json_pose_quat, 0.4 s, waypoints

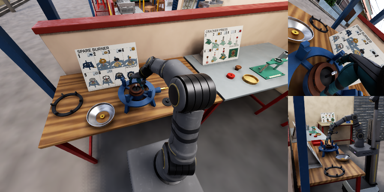R 516 49 953, 0 0 -100, 75 66 0, 81, tips 12 -10 103, 18 89 104, 3 90 105. Base. Camera 14 138 1456, 62 -17 -77, -27 -96 0
{"arm": {"position": [0.516, 0.049, 0.953], "rotation": [0.002, -0.415, -0.910, -0.001], "gripper": 0.081, "thumb": [0.012, -0.010, 0.103], "index": [0.018, 0.089, 0.104], "middle": [0.003, 0.090, 0.105]}, "base": [0.000, 0.000, 0.000]}

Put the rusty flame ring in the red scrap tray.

{"arm": {"position": [0.516, 0.050, 0.923], "thumb": [0.012, -0.010, 0.104], "index": [0.018, 0.089, 0.105]}}
